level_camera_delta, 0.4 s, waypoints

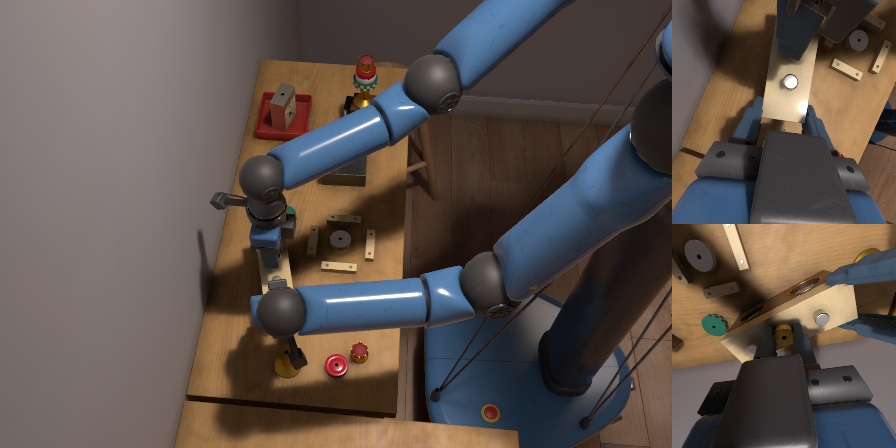R -115 1081 689, 0 100 0, -11 0 -99, 27. L -99 1107 599, -9 85 52, 99 0 17, 55. Base. Camera 1204, 0 82 57, 100 0 0

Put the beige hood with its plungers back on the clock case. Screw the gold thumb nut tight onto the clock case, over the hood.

R500501500500554500473 L500500500500500500490
